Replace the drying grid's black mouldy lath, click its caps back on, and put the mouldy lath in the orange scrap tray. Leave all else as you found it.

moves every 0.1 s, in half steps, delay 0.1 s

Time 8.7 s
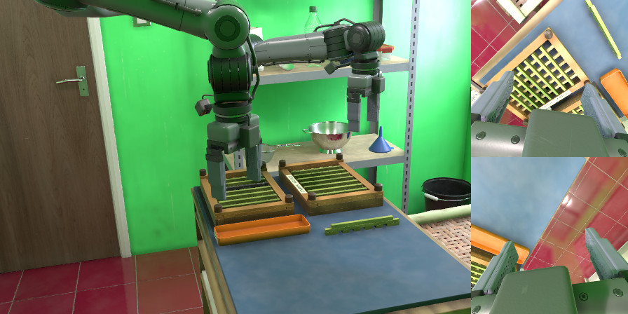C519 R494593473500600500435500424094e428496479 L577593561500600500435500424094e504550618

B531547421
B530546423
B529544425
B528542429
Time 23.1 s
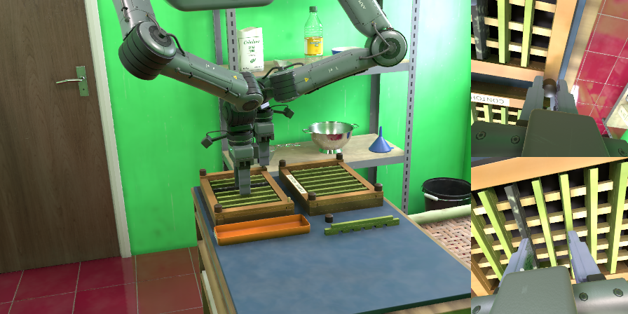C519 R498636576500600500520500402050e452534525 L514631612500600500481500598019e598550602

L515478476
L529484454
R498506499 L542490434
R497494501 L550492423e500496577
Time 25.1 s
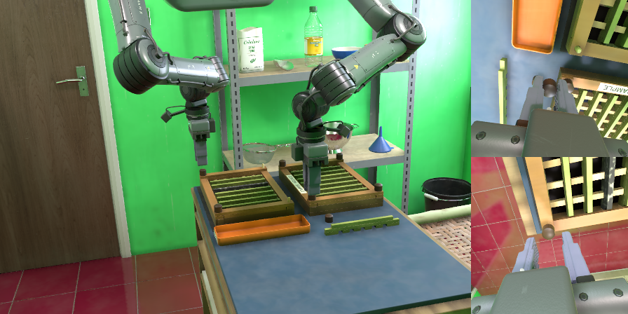C519 R469625603500600500520500402035e446543533 L540628542500600500481500598019e601541580

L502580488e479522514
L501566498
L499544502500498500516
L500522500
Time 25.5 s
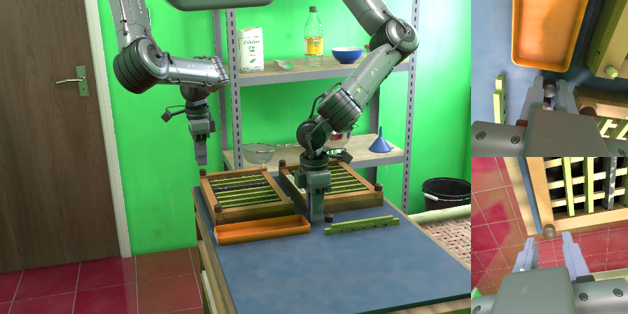C519 R469625603500600500520500402035e446543533 L541643539500600500480500598019e597544581

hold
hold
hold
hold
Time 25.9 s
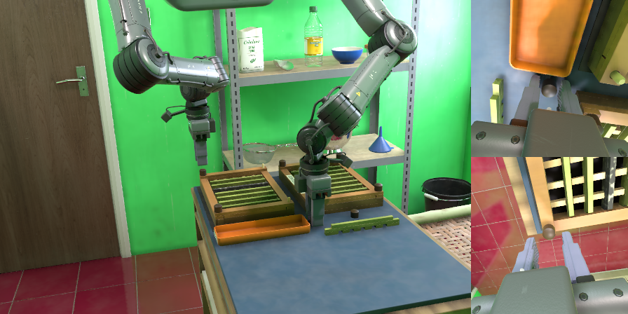C519 R469625603500600500520500402035e446543533 L541645539500600500480500598034e596545581

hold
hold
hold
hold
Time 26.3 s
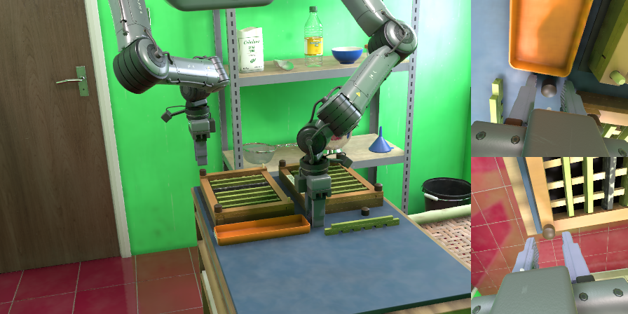C519 R469625603500600500520500402035e446543532 L541645539500600500480500598035e596545581

L500488500
L500472500
L501460498
L500454500500500500515
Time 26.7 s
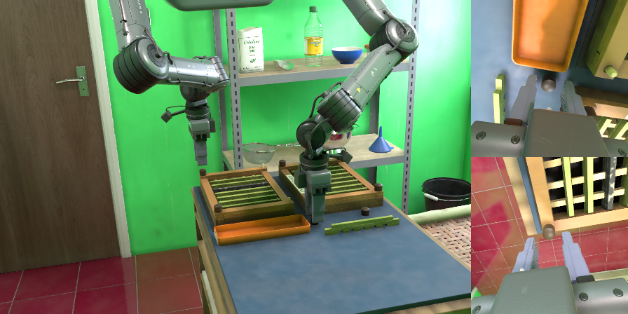C519 R469625603500600500520500402035e446543532 L541641539500600500480500598035e597544581

L500450500
L500450500
L495460504
L484472512e503492486
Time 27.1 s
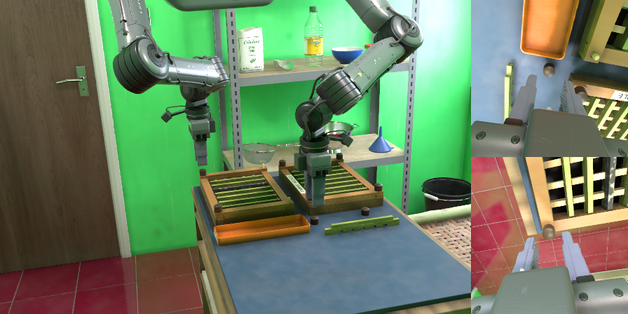C519 R469625603500600500520500402035e446543532 L541630539500600500480500598036e599542580

L464484529e497490476
L447492544e489492469
L432498559e478498465
L424502566e465504463
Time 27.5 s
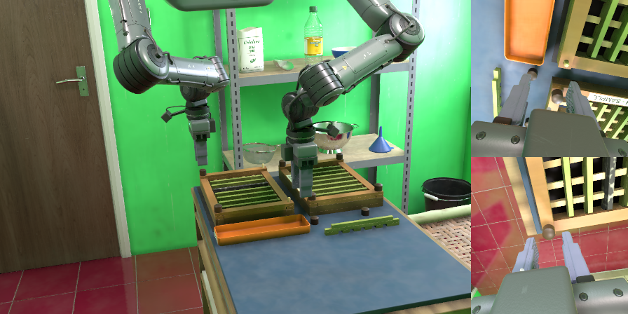C519 R469625603500600500520500402035e446543532 L532627546500600500480500598050e599541576

L423504568e455504458
L423504568500502500500e445506459
L423506568e434508458
L421508567e423506457
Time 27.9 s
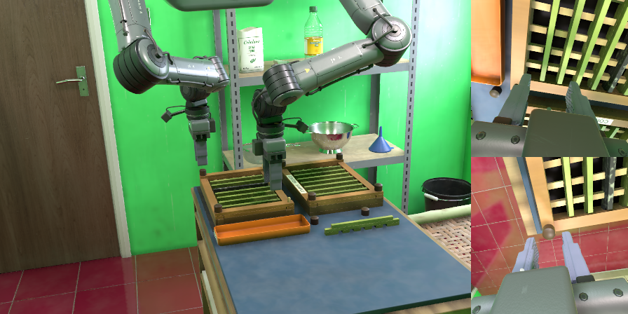C519 R469625603500600500520500402035e446543533 L515628561500600500480500598050e589542567

L429510562e426514474
L437514555
L458518541
R500500500 L477516522
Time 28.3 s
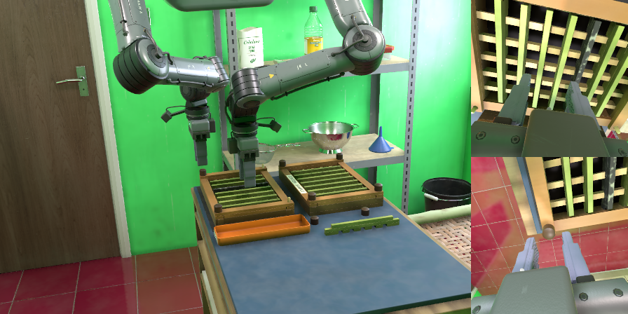C519 R469625603500600500520500402035e446543533 L500630574500600500481500598050e573545562

L492510507
L496504503
hold
hold
R502510501 L501510498
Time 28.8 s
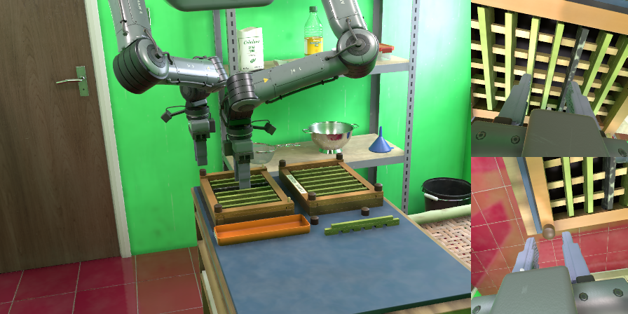C519 R469625603500600500520500402035e446543532 L498632576500600500480500598050e570547563

R502520501 L499518497
R502528501e478508504 L500520500
R502534501e464514508 L499520502
R500530500e469512506 L499520502
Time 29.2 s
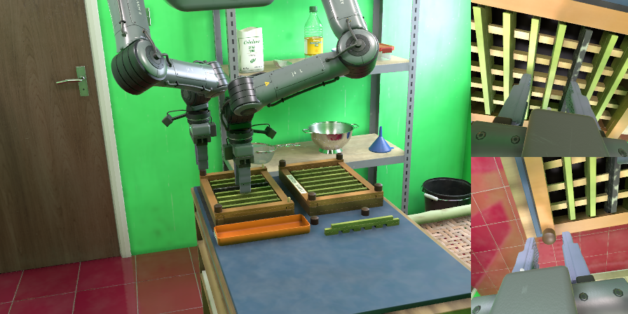C519 R469629603500600500520500402035e444544533 L498635576500600500480500598050e570547564

R500522500e480506503 L499518502
R497512501e488504501 L499520502
hold
hold
